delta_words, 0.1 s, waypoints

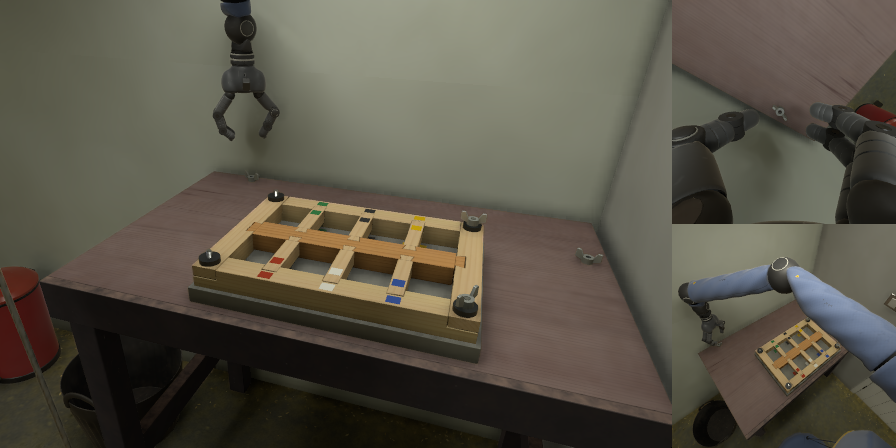R -231 345 1221, 0 100 -1, -98 0 -20, 62, tips 0 -43 168, 15 41 170, -15 41 170. Base. Camera 499, 1 45 89, 100 -3 0

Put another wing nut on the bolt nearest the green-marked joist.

R left 20 down 5 away 15 ccw 14 close 1t500500500i500500500m500500500 B500500500
